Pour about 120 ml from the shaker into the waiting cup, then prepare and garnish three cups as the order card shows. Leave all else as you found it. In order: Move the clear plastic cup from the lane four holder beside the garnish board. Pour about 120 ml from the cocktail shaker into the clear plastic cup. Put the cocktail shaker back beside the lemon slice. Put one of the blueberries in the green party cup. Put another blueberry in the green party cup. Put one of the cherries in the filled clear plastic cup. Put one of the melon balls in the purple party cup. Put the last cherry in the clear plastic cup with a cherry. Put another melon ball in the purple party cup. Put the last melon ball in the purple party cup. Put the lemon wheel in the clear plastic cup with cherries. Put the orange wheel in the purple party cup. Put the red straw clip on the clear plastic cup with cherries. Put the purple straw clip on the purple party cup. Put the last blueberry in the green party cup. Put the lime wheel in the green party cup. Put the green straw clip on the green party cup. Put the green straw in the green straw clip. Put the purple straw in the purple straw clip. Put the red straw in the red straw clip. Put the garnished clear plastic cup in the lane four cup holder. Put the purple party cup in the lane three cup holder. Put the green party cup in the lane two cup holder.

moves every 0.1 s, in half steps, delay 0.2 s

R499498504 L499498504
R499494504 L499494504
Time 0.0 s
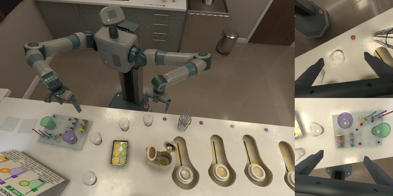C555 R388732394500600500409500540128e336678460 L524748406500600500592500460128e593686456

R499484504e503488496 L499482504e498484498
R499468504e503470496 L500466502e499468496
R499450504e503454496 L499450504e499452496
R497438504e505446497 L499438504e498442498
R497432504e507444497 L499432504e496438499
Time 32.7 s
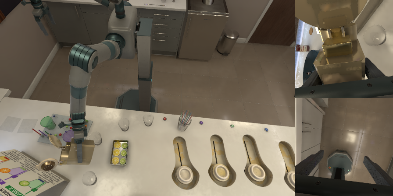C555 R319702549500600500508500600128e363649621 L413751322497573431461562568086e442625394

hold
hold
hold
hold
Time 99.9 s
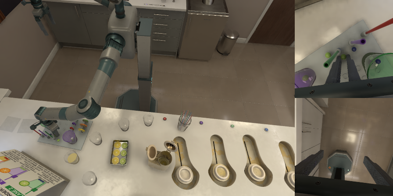C555 R319702550500600500508500600128e363649621 L345795372492599489418500557017e431699375

L505474505
L509452506
L515430505
L529412499502500498500
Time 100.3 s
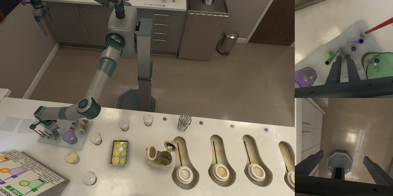C555 R318702549500600500508500600128e363649621 L346792372492599489418500557017e432697374

L542404492507500495500
L558410485509500494500
L571422481509500494500
L584446476509500494500
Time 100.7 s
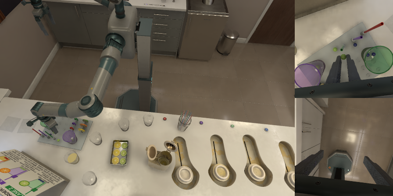C555 R319702550500600500508500600128e363649621 L352776371494599491418500557017e439686373

L597470472509500494500e556434503
L599488470509500494500
L591494471507500493500
L570496477507500495500
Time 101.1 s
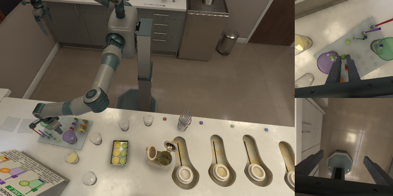C555 R319702550500600500508500600128e363649621 L370770365498600497418500557017e450673374

L545498486
L524498494
hold
hold
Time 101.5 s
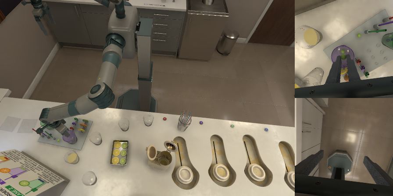C555 R319702550500600500508500600128e363649621 L377770362499600500418500557017e455667375

hold
L504506501
L504516501
L504534503
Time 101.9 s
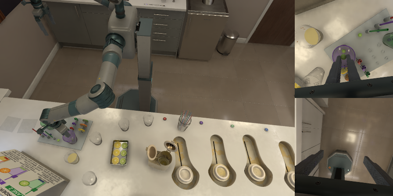C555 R319702550500600500508500600128e363649621 L378770362500600500418500557017e455667375

L502548502
L502558502
L502558502
L504546503
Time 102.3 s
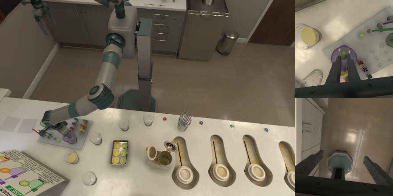C555 R319702550500600500508500600128e363649621 L378778362500600500418500557017e453670374

L502530502
L504514501
hold
hold
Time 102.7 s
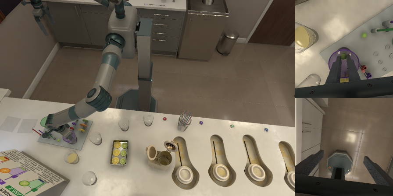C555 R319702549500600500508500600128e363649621 L378785362500600500418500557017e450673373

hold
L502498502500500500505
hold
L502494502
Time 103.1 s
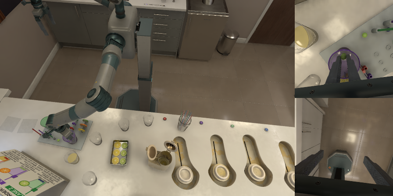C555 R319702550500600500508500600128e363649621 L378785362500600500418500557022e450673373

L502486502
L502472502
L502446500
L502426500
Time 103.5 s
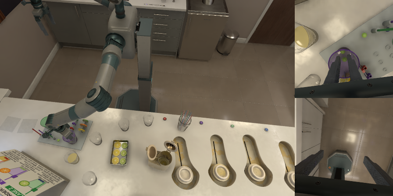C555 R319702549500600500508500600128e363649621 L378784362500600500418500557022e451672374

L489422502498508502500
L475436503497516504500
L455460501495526505500
L439482500495534507504
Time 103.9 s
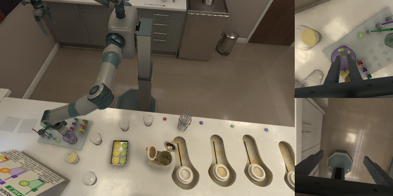C555 R319702550500600500508500600128e363649621 L376771362499600499420500560022e454668374

L433498501495538507500
L435508502495538507504
L438520502494536509500
L444536503492536509500
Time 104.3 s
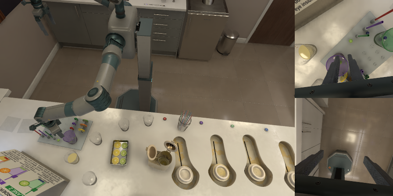C555 R318702549500600500508500600128e363649621 L364770362495600497435499576028e448674373

L459556502492532509500
L473570503493528507500
L485564501495518505500
L492546500497512504503
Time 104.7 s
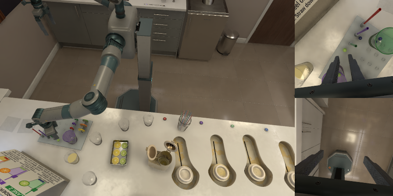C555 R319702550500600500508500600128e363649621 L356779362489599495452500588028e443682373

L498522502
hold
hold
hold
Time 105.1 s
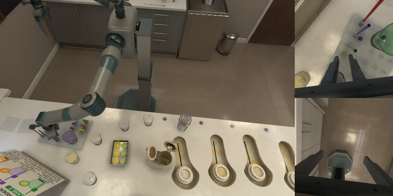C555 R319702549500600500508500600128e363649621 L354786362488599494457500590031e441684373

hold
hold
hold
L502506502500500500497
